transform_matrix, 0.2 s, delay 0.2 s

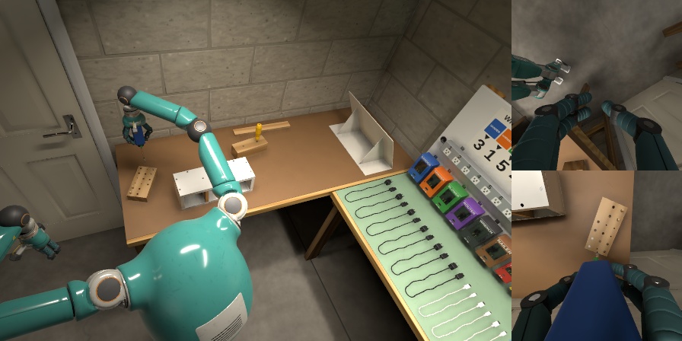R 610 -143 250, 0 -1 -100, 35 94 -1, 35, tips 0 -26 145, 12 26 146, -12 27 146. L 358 337 177, 1 0 -100, 84 54 1, 14, tips 0 16 146, 12 -15 147, -12 -15 147. Base. Camera -361 174 1234, 42 -49 -77, -65 -75 12
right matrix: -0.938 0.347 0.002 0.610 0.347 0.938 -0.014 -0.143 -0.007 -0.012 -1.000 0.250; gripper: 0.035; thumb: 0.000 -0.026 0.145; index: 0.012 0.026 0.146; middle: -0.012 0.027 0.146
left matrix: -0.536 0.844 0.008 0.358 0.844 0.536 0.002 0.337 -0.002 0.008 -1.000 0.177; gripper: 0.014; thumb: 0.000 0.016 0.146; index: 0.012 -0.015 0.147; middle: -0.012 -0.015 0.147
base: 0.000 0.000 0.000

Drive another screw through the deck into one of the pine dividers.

right matrix: -0.938 0.348 0.002 0.609 0.348 0.937 -0.014 -0.142 -0.007 -0.012 -1.000 0.251; gripper: 0.021; thumb: 0.000 0.009 0.128; index: 0.012 -0.003 0.135; middle: -0.012 -0.003 0.134
left middle: -0.012 -0.015 0.146
base: 0.005 -0.013 -0.028
